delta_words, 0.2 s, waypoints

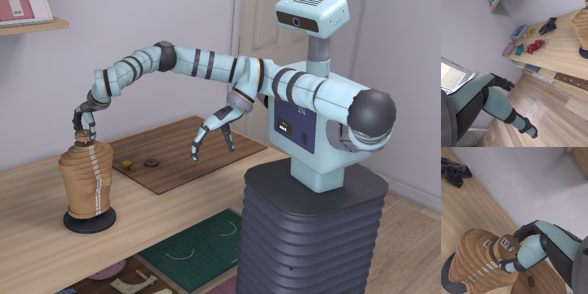R -351 615 1352, 0 100 0, -74 0 67, 49, tips 13 9 105, 18 71 105, 4 71 105. L 15 512 1064, 0 100 0, 86 0 51, 81, tips 13 10 103, 18 -89 104, 3 -90 105. Base. Camera 1668, 3 42 90, 100 -6 0

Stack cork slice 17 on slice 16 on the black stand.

R down 4 close 15t501519497i500489499m500492498 L right 0 B500500500
